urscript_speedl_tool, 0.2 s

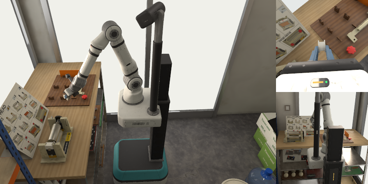R -484 957 1161, -56 77 30, 55 7 83, 24. Base. Camera 1099, 0 62 78, 100 -1 0

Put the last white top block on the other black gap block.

speedl(in_tool([-0.045, -0.276, -0.116, 0.45, -0.15, -0.74]), a=5)
rq_move(255)
set_base([0.000, 0.000, 0.00])
